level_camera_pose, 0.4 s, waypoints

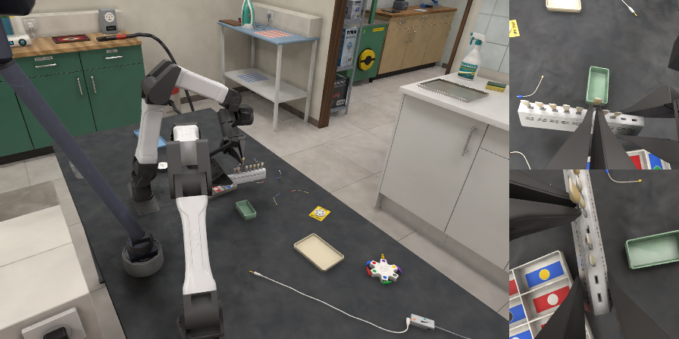R -67 643 962, 47 86 23, 43 1 -90, 27. L -24 584 988, 27 67 -69, -92 -3 -39, 4. Camera 727, 2 53 85, 100 -3 0
R483661491547586523543501410027 L494646497527567431408497461004

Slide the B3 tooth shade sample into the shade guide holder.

R483661491547586523543501410022
